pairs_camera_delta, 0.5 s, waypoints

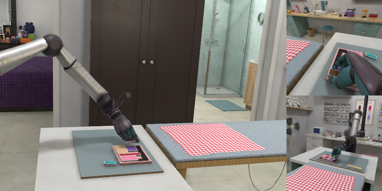R -33 201 1523, 51 79 35, 29 23 -93, 8, tips 15 32 124, 15 65 125, 7 45 63, -10 42 56, -22 41 51. Base. Camera 604, 6 -97 -23

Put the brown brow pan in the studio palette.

position x=+1 y=+9 z=-1 rotation rx=-0.1 ry=+1.2 rz=+0.3 grip=-8 thumb thumb_x=+1 thumb_y=+12 thumb_z=-4 index index_x=+2 index_y=-13 index_z=-4 middle middle_x=+0 middle_y=+0 middle_z=+0 ring ring_x=-1 ring_y=+0 ring_z=+0 little little_x=+1 little_y=+0 little_z=+0 | base forward=+0 left=+0 turn_left=+0.0
